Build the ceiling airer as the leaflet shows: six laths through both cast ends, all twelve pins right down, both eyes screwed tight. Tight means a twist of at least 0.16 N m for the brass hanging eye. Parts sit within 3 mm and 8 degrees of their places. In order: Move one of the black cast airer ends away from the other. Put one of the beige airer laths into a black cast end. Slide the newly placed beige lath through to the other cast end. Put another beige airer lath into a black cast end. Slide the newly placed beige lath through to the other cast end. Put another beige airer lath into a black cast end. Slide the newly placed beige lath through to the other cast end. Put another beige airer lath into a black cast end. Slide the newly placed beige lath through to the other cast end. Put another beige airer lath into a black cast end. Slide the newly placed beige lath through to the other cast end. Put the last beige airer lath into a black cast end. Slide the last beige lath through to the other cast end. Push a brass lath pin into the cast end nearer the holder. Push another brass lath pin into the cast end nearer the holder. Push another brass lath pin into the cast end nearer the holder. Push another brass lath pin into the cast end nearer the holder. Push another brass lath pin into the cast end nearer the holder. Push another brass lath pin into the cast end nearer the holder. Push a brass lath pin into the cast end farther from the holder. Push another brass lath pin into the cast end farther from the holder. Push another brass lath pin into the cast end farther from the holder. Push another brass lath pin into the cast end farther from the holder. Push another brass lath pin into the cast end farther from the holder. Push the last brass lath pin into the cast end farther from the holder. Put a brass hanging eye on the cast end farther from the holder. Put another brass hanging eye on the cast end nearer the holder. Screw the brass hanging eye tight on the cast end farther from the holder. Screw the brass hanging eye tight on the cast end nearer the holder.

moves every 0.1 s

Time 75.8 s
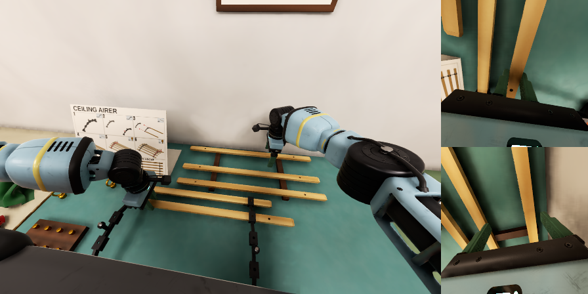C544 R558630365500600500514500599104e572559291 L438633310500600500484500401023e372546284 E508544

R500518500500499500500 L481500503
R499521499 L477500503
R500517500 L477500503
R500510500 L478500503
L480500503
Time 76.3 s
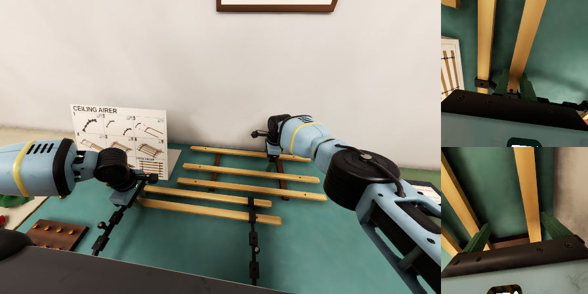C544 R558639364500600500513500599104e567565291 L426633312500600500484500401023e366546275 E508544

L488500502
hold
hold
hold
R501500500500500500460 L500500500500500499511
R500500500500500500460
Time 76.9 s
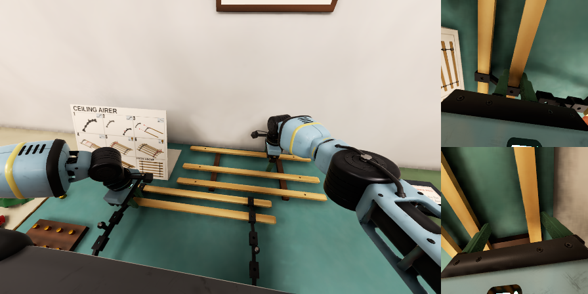C544 R558639364501600500513500599099e567565291 L423633312500600500484500401025e364546273 E508544

R500500500500500500460
R500500500500500500460
R500500500500500500460
R500500500500500500460
R500500500500500500460
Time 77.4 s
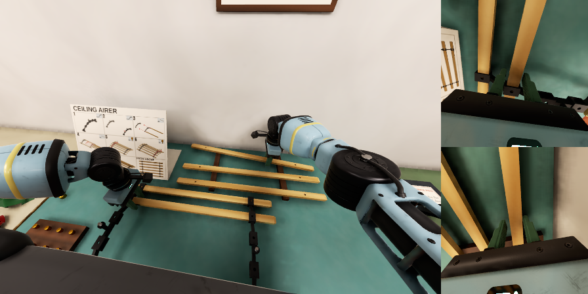C544 R558639364501600500513500599027e567565291 L423633312500600500484500401034e364547273 E508544

hold
hold
hold
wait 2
R500495500 L500488500500500500516
R500489500 L502476500
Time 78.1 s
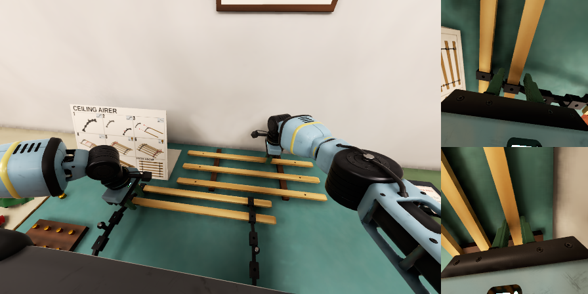C544 R558637364501600500513500599023e568564290 L423629312500600500484500401048e364546272 E508544

R500479499 L512470498e503488503
R501474495500500501500 L522472496
R504479487 L522480497
R506489477e545485491 L517491498
R506492473 L514496498
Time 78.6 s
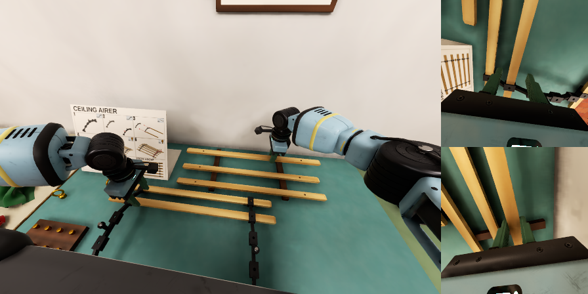C544 R559628358501600501513499599023e584557288 L432619311500600500484500401050e366542276 E508544

R507492468 L510497499
R509494459
R510494452 L501500500
R511494449e543489475
R512494447499500500500e539488473
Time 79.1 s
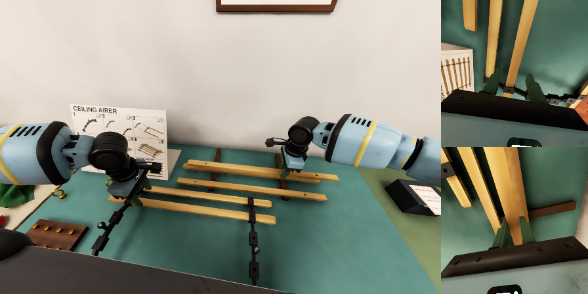C544 R564624334500600501513499599023e608550277 L434619311500600500484500401050e368541278 E508544

R512494446e536491471
R512493448e533493470
R512495447e530496469
R512494447e528496467
R513494448499501500500e527496465
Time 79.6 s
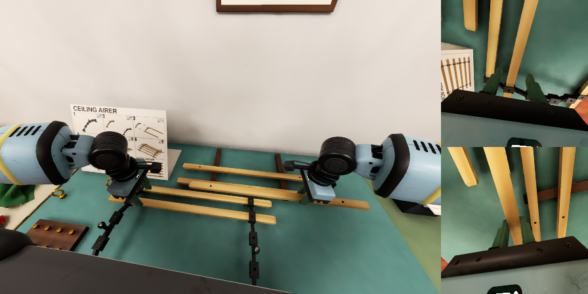C544 R570621305500600501513499599023e626547260 L434619311500600500484500401050e368541278 E508544

R515496448e526499462
R518496449e526499457
R523497451 L504498498
R528499454 L512495494
R534500460 L523490490
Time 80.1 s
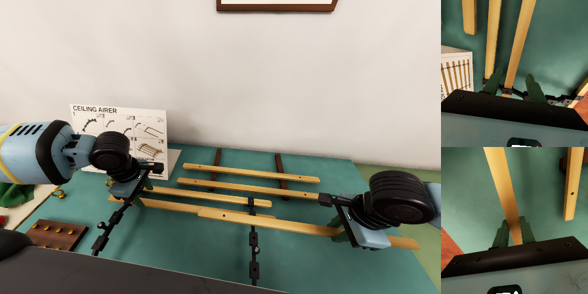C544 R582619278500600500514500599023e639547235 L438617309500600500484500401050e369541279 E508544

R541500468 L533487485500499501500e520488522
R547501475 L540484483e526485527
R551501483 L543483481e530485528
R553501488 L544483479
R553499491 L544482480
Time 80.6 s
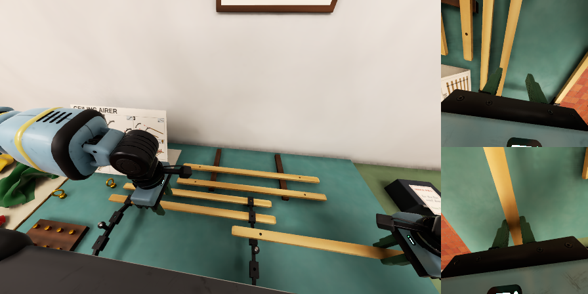C544 R608620267500600499514501599023e642549204 L460608299500600501485501401050e383534293 E508544

R552501491500501500500 L544482480
R549504492501501500500 L544482480499499500500e544483523
R543509493 L544483481
R533516493 L542483482
R518518495 L536485484
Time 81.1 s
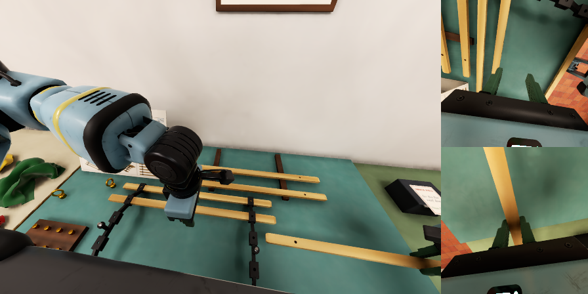C544 R630625263500600500515500599023e640549190 L483599288499600500486500401050e407526304 E508544

R500513498 L528489487
R489506501 L518493492
R491501501 L508496496
L502499499
R499499500
hold
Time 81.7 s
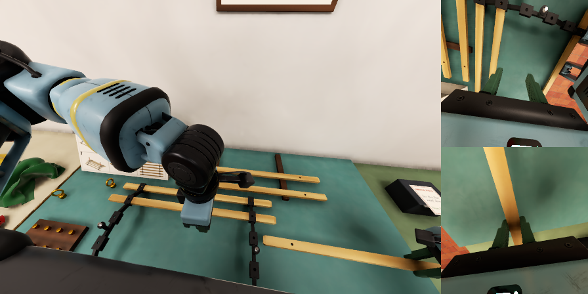C544 R628627263500600500515500599023e641549191 L490596285500600500486500401050e417523306 E508544

R498500501
R495501501
R492501500
R492501500
R493500500
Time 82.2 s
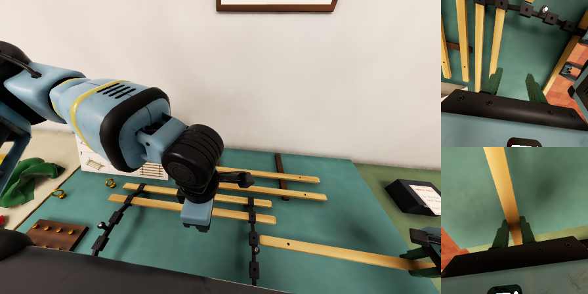C544 R625628263500600500515500599023e641549192 L490596285500600500486500401050e417524306 E508544

R495500501
R496500501
R496500501
R495500500
R494500501
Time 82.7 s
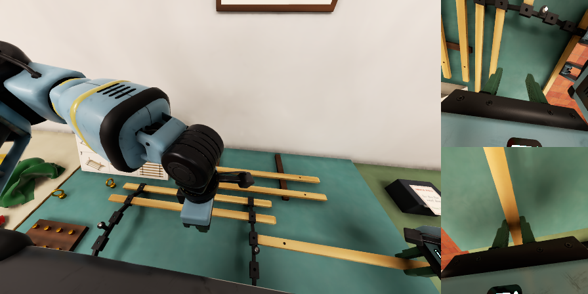C544 R622628263500600500515500599023e641549193 L490596285500600500486500401050e417524306 E508544

R495499501
hold
R499500500
hold
hold
R489500502 L500500500500500500486
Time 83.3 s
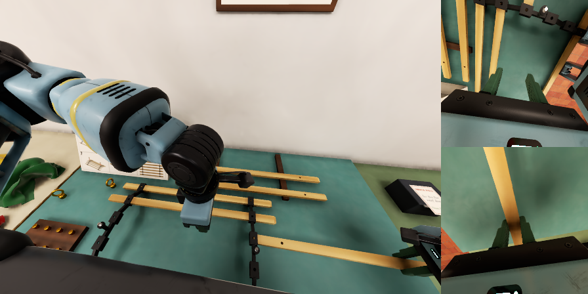C544 R621628264500600500515500599023e641549194 L490596285500600500486500401047e417524306 E508544

R476500504
R463500506
R456500507
R452501507
R451501507e500501543 L499501500
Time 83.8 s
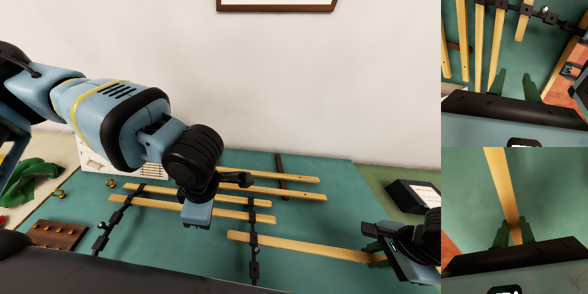C544 R599628267500600500515500599023e643550207 L490596285500600500486500401036e417524306 E508544

R450501508499499501500e497498551 L492506501
R451500509 L484513502
R451501507 L476520504e479510496
R450501507 L471525504e473512494
R451500508 L467528504
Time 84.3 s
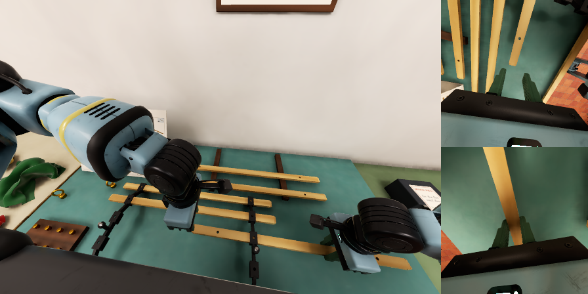C544 R572629273500600500514500599023e638551236 L479606287500600500486500401036e408528305 E508544

R451500508 L465529505
R453501507 L466528505
R456501507 L470525504
R465501505e471504538 L477519503
R474501504500500499500 L484514502e484507492
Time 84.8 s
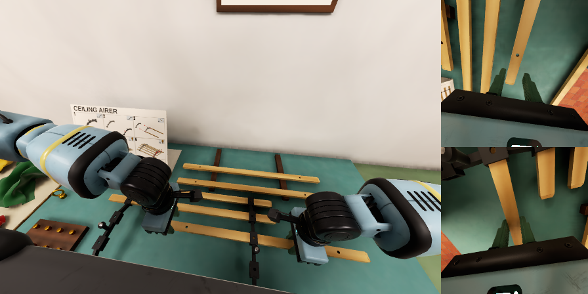C544 R550629276499600500514500599023e624553262 L463619289500600500486500401036e391538299 E508544

R487501502 L491507501e494501496
Le499499499
R501501500
hold
L500502501
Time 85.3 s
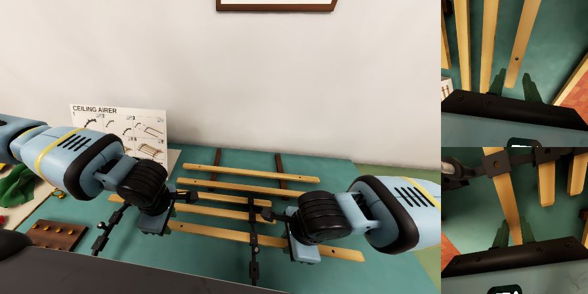C544 R547629276500600500514500599023e620553266 L462620289500600500486500401036e389538298 E508544

L501509502500501500500
L501516502500503500500
L501518501
L500516501
L500510500
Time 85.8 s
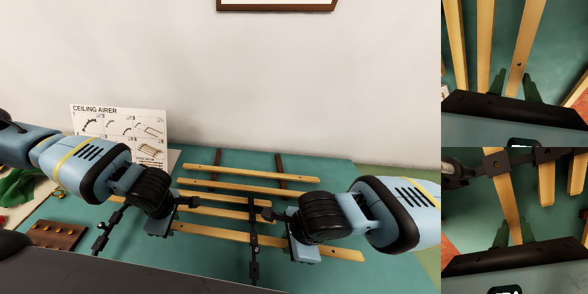C544 R547629276500600500514500599023e621553265 L462628290500600500483500401036e391542299 E508544

hold
L500500500
hold
R500501500500500500510 L500500500500500500464
R500501500500500500509
hold
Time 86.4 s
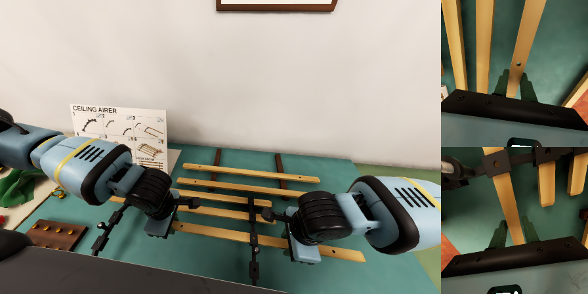C544 R547629276500600500514500599032e621553265 L462628290500600500483500401023e391543299 E508544

hold
hold
hold
R500488500 L490500501
R501479503 L479500502
R502482519 L470500503500499500500e471496478
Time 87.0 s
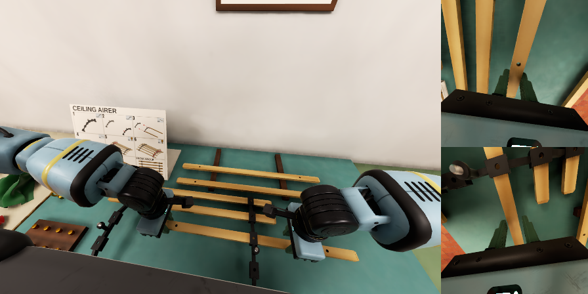C544 R548623278500600500514500599032e621551265 L456628291500600500483500401023e386543296 E508544

R502492536 L467500503
R503499547 L466500504e465506468
R504503550 L466500504500499500500e465510464
R505504551 L468500503
R504504551 L472499504
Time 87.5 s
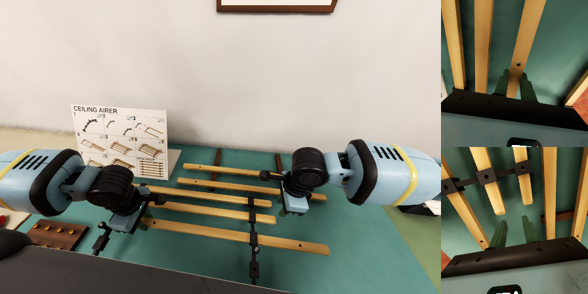C544 R551624304500600500514500599032e617549270 L438628293500600500484500401023e369545280 E508544

R505505551 L476500504
R504504552e482501516 L480500503501500500500e485507476
R504505552e479501517 L488500502e490507484
R504505550e477504516
R505504548e476505515
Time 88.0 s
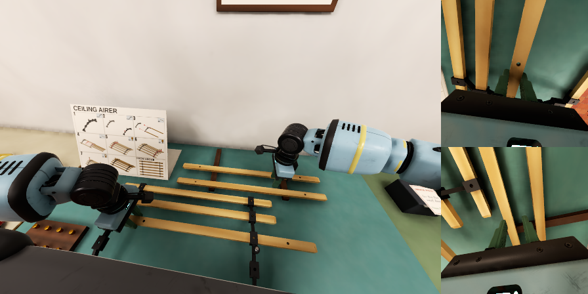C544 R553626331500600499514501599032e606551278 L431628294500600500484500401023e362547270 E508544

R504505544e476507514
R503508533e480508511
R501510520501500500500 L499500500
R501507509
R501503503
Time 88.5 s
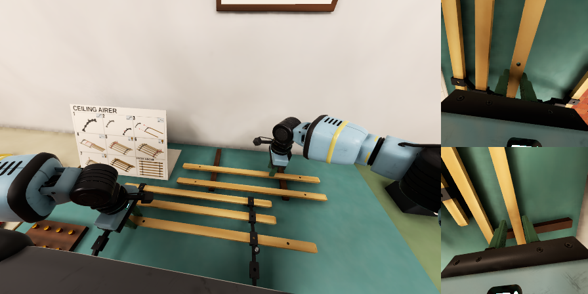C544 R555630344500600500514500599032e597555283 L431628294500600500484500401023e362547269 E508544

hold
hold
L498501500
L496502501
L493502502
L490501502
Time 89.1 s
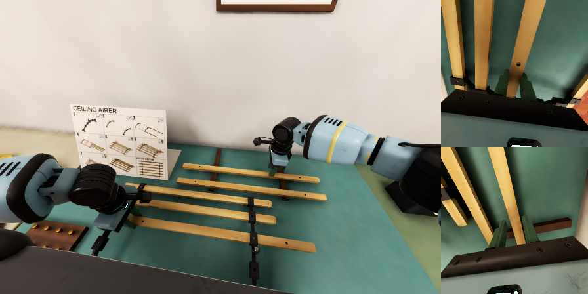C544 R555630344500600500514500599032e597555283 L430628294501600500484500401023e361547268 E508544

L487501502
L485501502
L482500503
L482500503
L489500502
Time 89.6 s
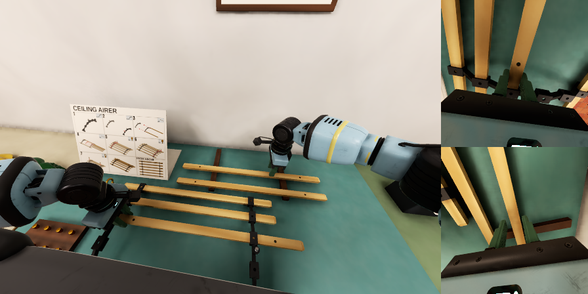C544 R555630344500600500514500599032e597555283 L421629295501600500484500401023e357548259 E508544

L496500501
hold
hold
L500500500500499501510
hold
hold
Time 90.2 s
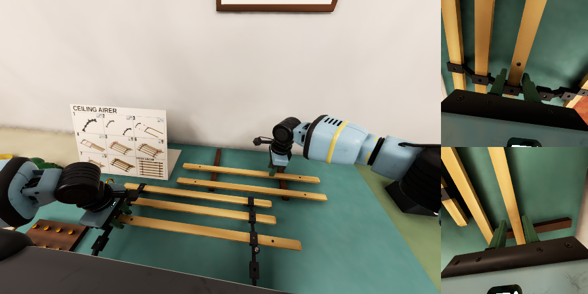C544 R555630344500600500514500599032e597555283 L420629296500600500484500401033e357548259 E508544

hold
hold
hold
L508500499
L517500498
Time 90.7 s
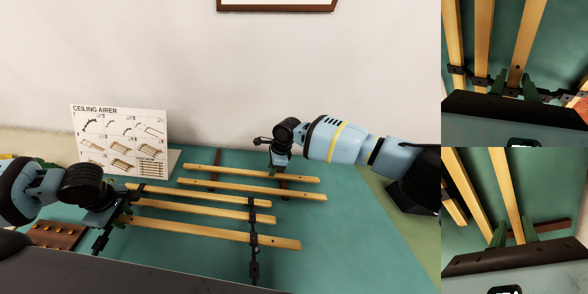C544 R555630344500600500514500599032e597555283 L423629295500600500484500401033e358548260 E508544

L525500497
L528500496
L524500496
L518500497e511496519
L510499499
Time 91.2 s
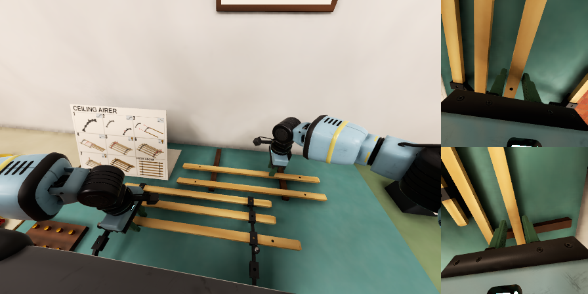C544 R555630344500600500514500599032e597555284 L435629294500600500484500401033e364548273 E508544

hold
hold
hold
L500500500500500500467
R500500500
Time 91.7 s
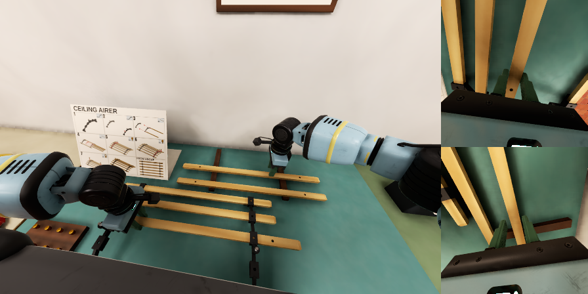C544 R555630344500600500514500599032e597555284 L435629294500600500484500401024e365547274 E508544

hold
hold
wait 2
R500509500 L491500501
R500518500500499500500 L482501502
R499521499 L477501503
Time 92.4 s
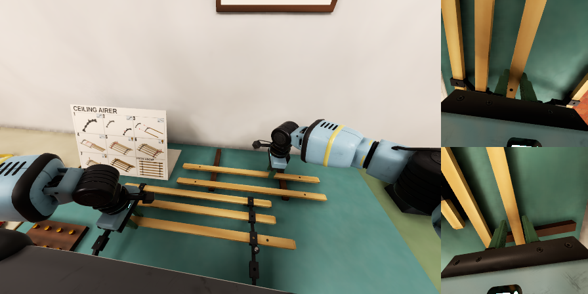C544 R555635344500600500513500599032e596557284 L430629294500600500484500401023e362548270 E508544

R499518500 L477501503500500500500
R500511500 L478501503
L481501503
L488501502
L495501501
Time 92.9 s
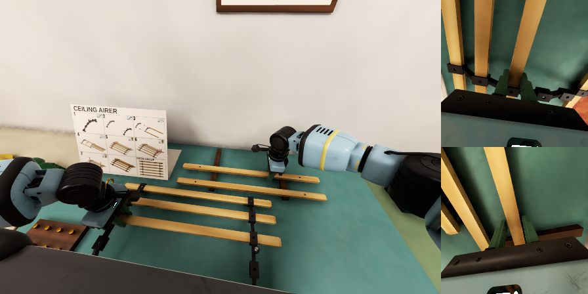C544 R555639344500600500513500599032e595560284 L421629296500600500484500401023e357548260 E508544

hold
hold
hold
L499501501
hold
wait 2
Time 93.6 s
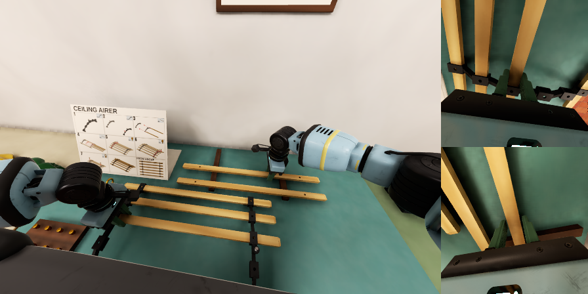C544 R555639344500600500513500599032e595560284 L421629296500600500484500401023e357548259 E508544

R500500501500500500468 L499501500500500500511
hold
L500500500
hold
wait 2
R500495499 L500489500
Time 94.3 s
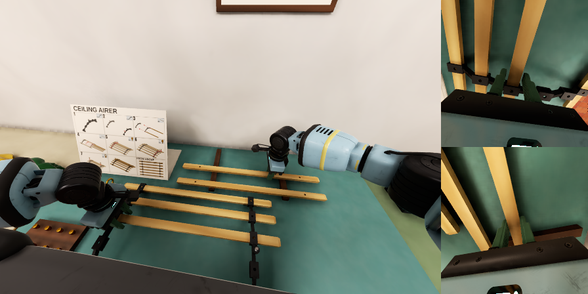C544 R555639344500600500513500599023e595560284 L421629296500600500484500401034e357549259 E508544

R500489499 L502477500
R501479499 L512473498
R503473494 L522477496
R510474480e525481489 L526487497
R518479465e537481480 L524495497e512492525
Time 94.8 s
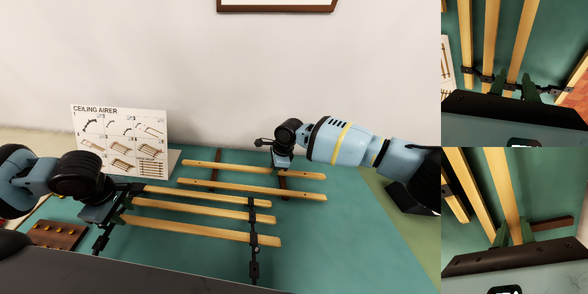C544 R556628340501600500513499599023e601553281 L428618295500600500484500401034e359546264 E508544

R522483456e541486473 L514499498
R523485452e541488469
R523486451
R523487452
R523486453 L500500500
